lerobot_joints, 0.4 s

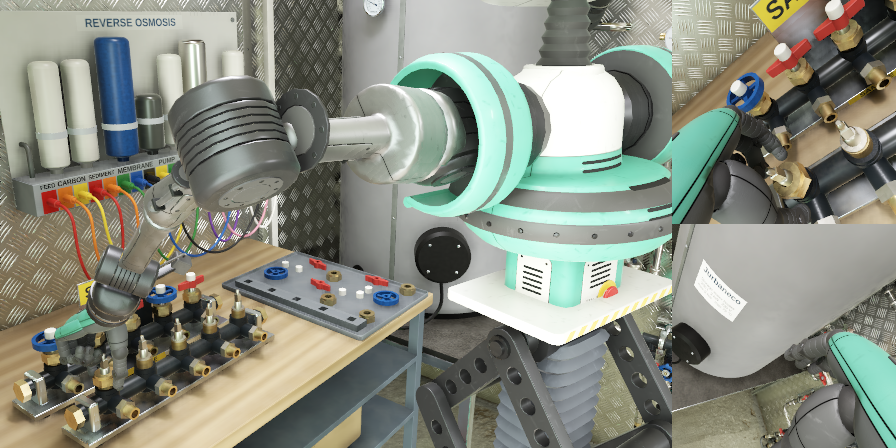R joints 66 118 -14 137 106 -94 58, 264 -355 486, -1 0 -100, 88 -48 -1, 96, tips 15 -12 123, 21 106 124, 4 106 125, -13 107 122, -28 104 102. L joints 57 106 -92 106 55 -20 48, 342 556 86, -1 0 -100, -95 -32 1, 30, tips 15 -16 124, 15 -78 125, 6 -44 80, -10 -40 66, -22 -40 59. Torso joints 333. Base. Camera -505 753 597, 77 -56 -32, -58 -81 1
{"right_j1.pos": 65.6, "right_j2.pos": 118.2, "right_j3.pos": -14.4, "right_j4.pos": 136.6, "right_j5.pos": 106.3, "right_j6.pos": -94.0, "right_j7.pos": 57.9, "right_grip.pos": 100, "right_thumb_x.pos": 15.0, "right_thumb_y.pos": -12.0, "right_thumb_z.pos": 123.1, "right_index_x.pos": 21.1, "right_index_y.pos": 105.7, "right_index_z.pos": 124.2, "right_middle_x.pos": 4.0, "right_middle_y.pos": 106.3, "right_middle_z.pos": 125.3, "right_ring_x.pos": -12.5, "right_ring_y.pos": 106.7, "right_ring_z.pos": 121.6, "right_little_x.pos": -28.2, "right_little_y.pos": 104.4, "right_little_z.pos": 102.2, "left_j1.pos": 56.5, "left_j2.pos": 105.9, "left_j3.pos": -92.1, "left_j4.pos": 106.3, "left_j5.pos": 54.6, "left_j6.pos": -20.2, "left_j7.pos": 48.4, "left_grip.pos": 31, "left_thumb_x.pos": 15.2, "left_thumb_y.pos": -16.3, "left_thumb_z.pos": 124.3, "left_index_x.pos": 14.8, "left_index_y.pos": -77.6, "left_index_z.pos": 125.1, "left_middle_x.pos": 6.0, "left_middle_y.pos": -44.2, "left_middle_z.pos": 79.9, "left_ring_x.pos": -9.8, "left_ring_y.pos": -40.1, "left_ring_z.pos": 66.0, "left_little_x.pos": -21.7, "left_little_y.pos": -39.6, "left_little_z.pos": 59.0, "t1.pos": 332.6, "forward.pos": 0.0, "left.pos": 0.0, "turn_left.pos": 0.0}

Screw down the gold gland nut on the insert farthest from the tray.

{"right_j1.pos": 65.4, "right_j2.pos": 118.1, "right_j3.pos": -14.3, "right_j4.pos": 136.5, "right_j5.pos": 106.2, "right_j6.pos": -94.0, "right_j7.pos": 57.9, "right_grip.pos": 100, "right_thumb_x.pos": 14.9, "right_thumb_y.pos": -12.0, "right_thumb_z.pos": 123.1, "right_index_x.pos": 21.1, "right_index_y.pos": 105.6, "right_index_z.pos": 124.2, "right_middle_x.pos": 3.9, "right_middle_y.pos": 106.3, "right_middle_z.pos": 125.3, "right_ring_x.pos": -12.6, "right_ring_y.pos": 106.7, "right_ring_z.pos": 121.6, "right_little_x.pos": -28.2, "right_little_y.pos": 104.3, "right_little_z.pos": 102.2, "left_j1.pos": 65.5, "left_j2.pos": 99.9, "left_j3.pos": -96.5, "left_j4.pos": 111.5, "left_j5.pos": 36.7, "left_j6.pos": -54.0, "left_j7.pos": 97.1, "left_grip.pos": 30, "left_thumb_x.pos": 14.5, "left_thumb_y.pos": -15.5, "left_thumb_z.pos": 124.4, "left_index_x.pos": 14.5, "left_index_y.pos": -77.4, "left_index_z.pos": 125.1, "left_middle_x.pos": 6.5, "left_middle_y.pos": -43.4, "left_middle_z.pos": 74.8, "left_ring_x.pos": -9.9, "left_ring_y.pos": -40.2, "left_ring_z.pos": 65.4, "left_little_x.pos": -21.7, "left_little_y.pos": -39.7, "left_little_z.pos": 59.0, "t1.pos": 332.6, "forward.pos": 0.1, "left.pos": 0.1, "turn_left.pos": 0.0}
